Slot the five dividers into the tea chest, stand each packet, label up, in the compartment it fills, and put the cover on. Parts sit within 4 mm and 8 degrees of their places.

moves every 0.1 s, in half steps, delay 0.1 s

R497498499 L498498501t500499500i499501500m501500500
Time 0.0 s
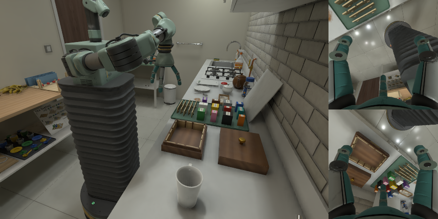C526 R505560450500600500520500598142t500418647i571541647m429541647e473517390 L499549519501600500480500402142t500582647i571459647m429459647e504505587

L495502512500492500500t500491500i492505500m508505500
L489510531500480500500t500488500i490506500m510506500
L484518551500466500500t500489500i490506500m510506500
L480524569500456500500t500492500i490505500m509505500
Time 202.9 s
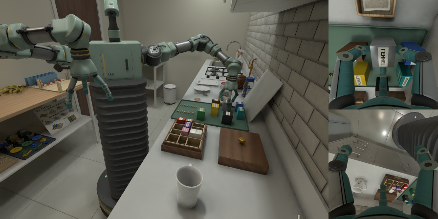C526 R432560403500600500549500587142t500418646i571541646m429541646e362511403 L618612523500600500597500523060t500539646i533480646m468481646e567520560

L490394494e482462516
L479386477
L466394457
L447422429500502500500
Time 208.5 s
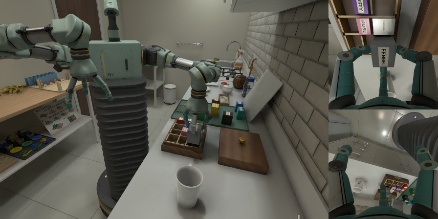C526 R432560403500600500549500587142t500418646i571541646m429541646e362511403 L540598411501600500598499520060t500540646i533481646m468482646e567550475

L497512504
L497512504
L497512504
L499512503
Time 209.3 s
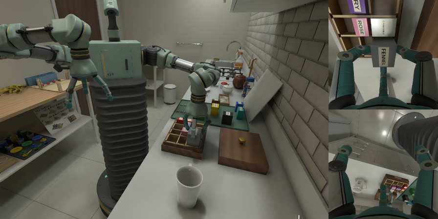C526 R432560403500600500549500587142t500418646i571541646m429541646e362511403 L540603411501600500598499520060t500540646i533481646m468482646e566553475

L496514502
L496514502
L499512503
L499512503t501488497i489512496m506505498
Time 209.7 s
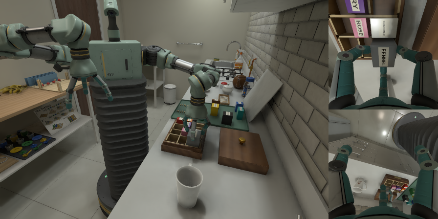C526 R432560403500600500549500587142t500418646i571541646m429541646e362511403 L540605411501600500598499520060t500540646i533481646m468482646e566554475

L499512503
L499512503
L498512501
L498512501
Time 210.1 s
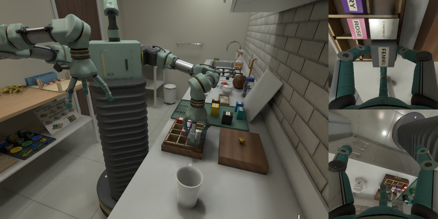C526 R432560403500600500549500587142t500418646i571541646m429541646e362511403 L540607411501600500598499520061t500540646i533481646m467482646e566555476

L496512502
L496512502
L496512502
L496510502
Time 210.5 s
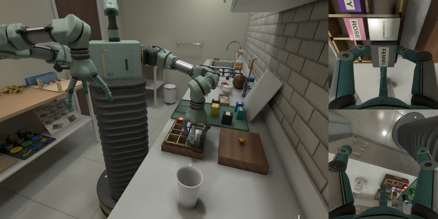C526 R432560403500600500549500587142t500418646i571541646m429541646e362511403 L540610411501600500598499520061t500540646i533481646m467482646e566557476

L498506501
hold
hold
hold
L497498504t500491498i491509497m505504499
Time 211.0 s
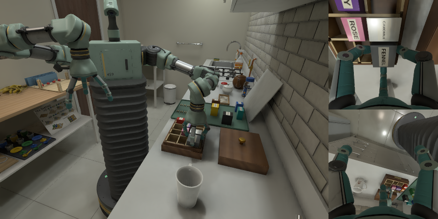C526 R432560403500600500549500587142t500418646i571541646m429541646e362511403 L540611411501600500598499520061t500540646i533481646m467482646e566558476

Lt500496499i496504499m502501499
Lt500501500i501500500m499500500
Lt500502500i502499500m498499500
Lt500503500i503499500m497498500
Lt500503500i503499500m497498500
hold
Lt500501500i502499500m497498500
L498496501i501499500
Li501499500m498498500
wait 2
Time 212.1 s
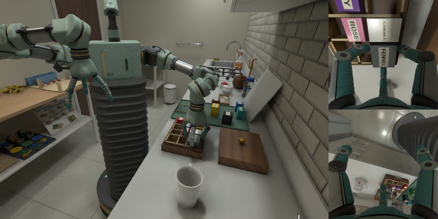C526 R432560403500600500549500587142t500418646i571541646m429541646e362511403 L540611411501600500598499520071t500545646i538479646m462479646e566558476

L500482504t500493500i496502501m507503501
L505466509t500490500m509504501
L517452523500496500500t500495500m504502500
L532450540500492500500t500501500i500499500
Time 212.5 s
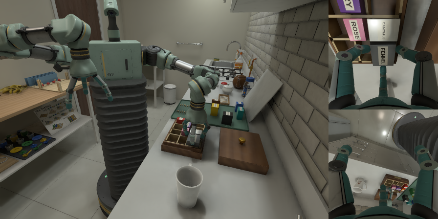C526 R432560403500600500549500587142t500418646i571541646m429541646e362511403 L540609411501600500598499520064t500539647i536479647m467480647e566557476

L554460564500488500500t500496499i493504498m506504498
L571476585500486500500t500491498i488507497m511507497
L587488601500486500500t500497500i497502500m502501500
L595496608500486500500t500499500i499501500m500500501
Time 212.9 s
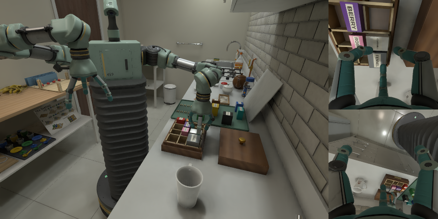C526 R432560403500600500549500587142t500418646i571541646m429541646e362511403 L551603422501600500596499527046t500532645i527484645m474485645e573552489

L597496612500484500500t500502501i502499501m496498502
L597498612500484500500m498499501
L597498612500484500500i500500501
L597498612500484500500
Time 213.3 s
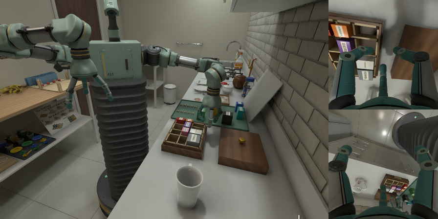C526 R432560403500600500549500587142t500418646i571541646m429541646e362511403 L564604437501600500594499534052t500534646i529483646m471483646e577550504

L597496612500484500500
L598496614500484500500
L598496614500486500500
L598496614500486500500
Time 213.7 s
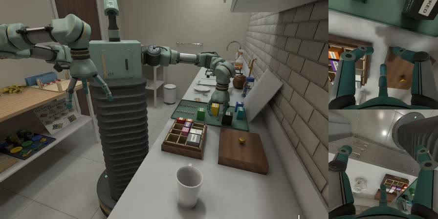C526 R432560403500600500549500587142t500418646i571541646m429541646e362511403 L580604454501600500591499542052t500534646i529483647m471483646e578544523

L597496612500484500500
L597496612500484500500
L597496612500484500500
L598496614500484500500
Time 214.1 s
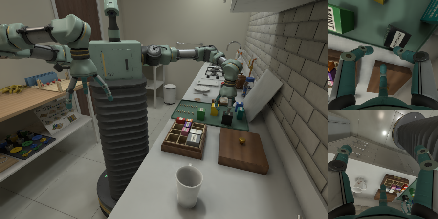C526 R432560403500600500549500587142t500418646i571541646m429541646e362511403 L597604474500600500587500550052t500534646i529483647m471483646e576533540

L598496614499484498500
L598498614499484498500e486478539
L598496614499484498500
L596496610500484500500
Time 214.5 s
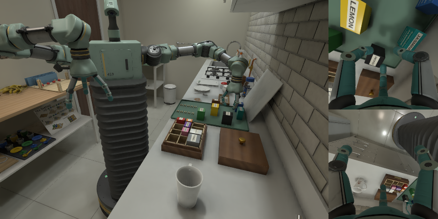C526 R432560403500600500549500587142t500418646i571541646m429541646e362511403 L613604491500600500582500557052t500534646i529483647m471483646e574528548

L591496606500486500500
L586496600500486500500
L575498587499486498500
L565498577501484497500
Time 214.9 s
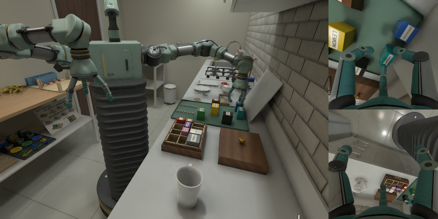C526 R432560403500600500549500587142t500418646i571541646m429541646e362511403 L626604505499600500578501562052t500534646i529483647m471483646e573528549

L550502562
L540508551502490499500
L527510535
L518508527
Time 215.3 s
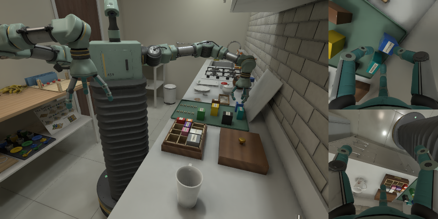C526 R432560403500600500549500587142t500418646i571541646m429541646e362511403 L634605514500600500574500567052t500534646i529483647m471483646e574529548

L507506514
hold
L499500503
hold
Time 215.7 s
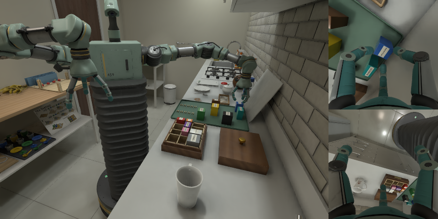C526 R432560403500600500549500587142t500418646i571541646m429541646e362511403 L637606517500600500573500568052t500534646i529483647m471483646e574530546

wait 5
L494496501
hold
hold
hold
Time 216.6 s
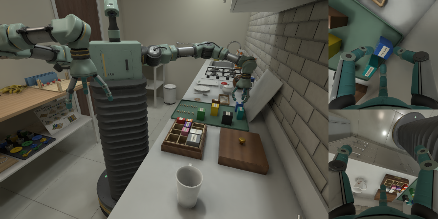C526 R432560403500600500549500587142t500418646i571541646m429541646e362511403 L636606517500600500573500568052t500534646i529483647m471483646e574530546

hold
L496512502
L499526503
L499536503
L499534503
L496522502499500498500
